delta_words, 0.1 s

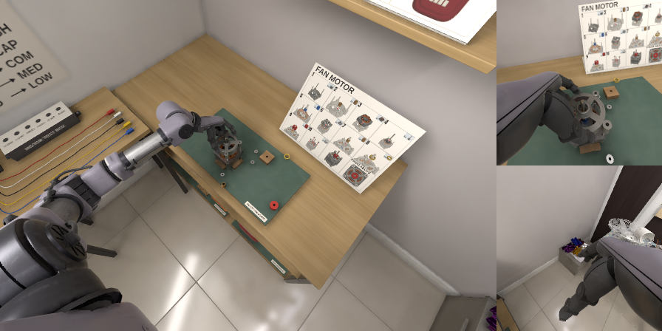R 430 587 -134, 12 94 32, 94 0 -35, 96, tips 15 -12 123, 26 105 124, 5 106 125, -16 106 122, -40 102 103. L -85 706 455, 36 89 -30, -57 -5 -82, 51, tips 15 -2 125, 25 -93 126, 5 -45 63, -12 -42 56, -28 -40 51. Base. Head 43 63. Camera 833, 0 89 45, 100 0 0

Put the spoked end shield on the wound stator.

R right 0 L down 4 away 1 tipaway 0 close 15t503479500i498521500m500500500r500501501l500500500
